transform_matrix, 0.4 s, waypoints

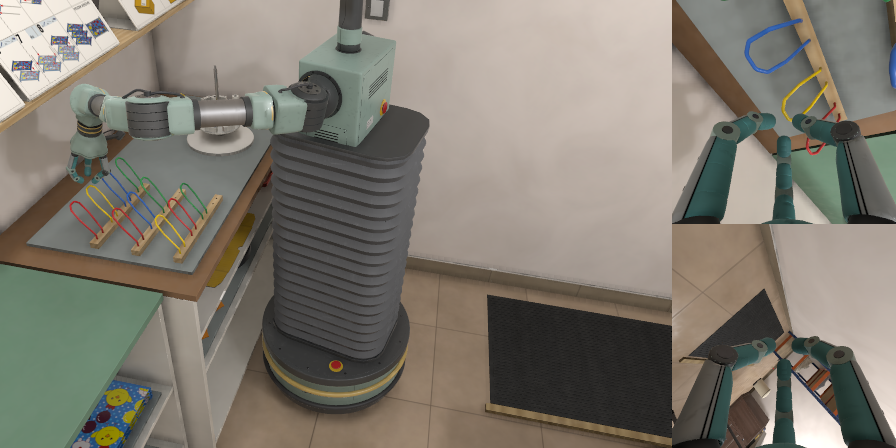R -90 -395 471, -62 -54 -57, -38 -42 82, 22, tips 0 -19 146, 16 10 147, -16 10 147. L 605 412 925, 25 5 -97, -95 -20 -26, 23, tips 0 20 146, 17 -10 147, -17 -10 146. Base. Camera -494 1366 1781, 29 -75 -60, -92 -39 5
right matrix: 0.682 -0.382 -0.624 -0.090 -0.729 -0.425 -0.537 -0.395 -0.060 0.821 -0.568 0.471; gripper: 0.022; thumb: 0.000 -0.019 0.146; index: 0.016 0.010 0.147; middle: -0.016 0.010 0.147
left matrix: 0.204 -0.946 0.253 0.605 -0.979 -0.198 0.050 0.412 0.002 -0.258 -0.966 0.925; gripper: 0.023; thumb: 0.000 0.020 0.146; index: 0.017 -0.010 0.147; middle: -0.017 -0.010 0.146
base: 0.000 0.000 0.000

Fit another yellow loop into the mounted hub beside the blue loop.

right matrix: 0.682 -0.382 -0.624 -0.090 -0.729 -0.426 -0.536 -0.395 -0.061 0.820 -0.568 0.471; index: 0.017 0.010 0.147; middle: -0.017 0.010 0.147
left matrix: 0.213 -0.944 0.252 0.614 -0.977 -0.206 0.052 0.414 0.003 -0.257 -0.966 0.892; index: 0.017 -0.010 0.146
